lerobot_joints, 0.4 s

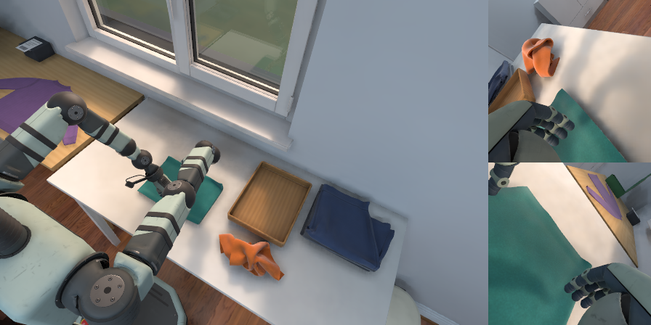R joints 80 -7 70 17 48 -45 -139, 595 9 45, 4 0 -100, 0 100 0, 61, tips 12 3 104, 18 76 106, 3 76 105, -11 77 102. L joints 111 -1 15 97 -23 -10 -79, 441 7 44, 0 1 -100, -1 100 1, 61, tips 12 -3 105, 18 -76 105, 3 -76 105, -11 -77 102. Torso joints 747. Base. Camera 86 -461 1028, 55 25 -80, 50 -86 7
{"right_j1.pos": 79.8, "right_j2.pos": -6.8, "right_j3.pos": 69.6, "right_j4.pos": 17.4, "right_j5.pos": 48.1, "right_j6.pos": -44.6, "right_j7.pos": -139.0, "right_grip.pos": 75, "right_thumb_x.pos": 12.3, "right_thumb_y.pos": 2.7, "right_thumb_z.pos": 104.5, "right_index_x.pos": 18.0, "right_index_y.pos": 75.7, "right_index_z.pos": 105.6, "right_middle_x.pos": 3.3, "right_middle_y.pos": 76.4, "right_middle_z.pos": 105.4, "right_ring_x.pos": -10.8, "right_ring_y.pos": 77.0, "right_ring_z.pos": 102.1, "left_j1.pos": 111.3, "left_j2.pos": -0.6, "left_j3.pos": 14.6, "left_j4.pos": 96.7, "left_j5.pos": -23.1, "left_j6.pos": -9.8, "left_j7.pos": -79.2, "left_grip.pos": 75, "left_thumb_x.pos": 12.2, "left_thumb_y.pos": -3.0, "left_thumb_z.pos": 104.5, "left_index_x.pos": 17.6, "left_index_y.pos": -76.1, "left_index_z.pos": 105.3, "left_middle_x.pos": 3.0, "left_middle_y.pos": -76.3, "left_middle_z.pos": 105.3, "left_ring_x.pos": -10.7, "left_ring_y.pos": -76.5, "left_ring_z.pos": 102.4, "t1.pos": 746.6, "forward.pos": 0.0, "left.pos": 0.0, "turn_left.pos": 0.0}

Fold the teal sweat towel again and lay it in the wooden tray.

{"right_j1.pos": 77.5, "right_j2.pos": -8.3, "right_j3.pos": 58.2, "right_j4.pos": 15.7, "right_j5.pos": 35.3, "right_j6.pos": -51.6, "right_j7.pos": -127.1, "right_grip.pos": 75, "right_thumb_x.pos": 12.4, "right_thumb_y.pos": 2.5, "right_thumb_z.pos": 104.4, "right_index_x.pos": 17.9, "right_index_y.pos": 75.9, "right_index_z.pos": 105.6, "right_middle_x.pos": 3.4, "right_middle_y.pos": 76.9, "right_middle_z.pos": 105.4, "right_ring_x.pos": -10.8, "right_ring_y.pos": 77.2, "right_ring_z.pos": 102.1, "left_j1.pos": 107.8, "left_j2.pos": -0.7, "left_j3.pos": 13.9, "left_j4.pos": 94.5, "left_j5.pos": -23.6, "left_j6.pos": -9.0, "left_j7.pos": -80.4, "left_grip.pos": 76, "left_thumb_x.pos": 12.2, "left_thumb_y.pos": -2.7, "left_thumb_z.pos": 104.5, "left_index_x.pos": 17.7, "left_index_y.pos": -76.3, "left_index_z.pos": 105.3, "left_middle_x.pos": 3.1, "left_middle_y.pos": -76.5, "left_middle_z.pos": 105.3, "left_ring_x.pos": -10.7, "left_ring_y.pos": -76.7, "left_ring_z.pos": 102.4, "t1.pos": 746.7, "forward.pos": 0.0, "left.pos": 0.0, "turn_left.pos": 0.0}
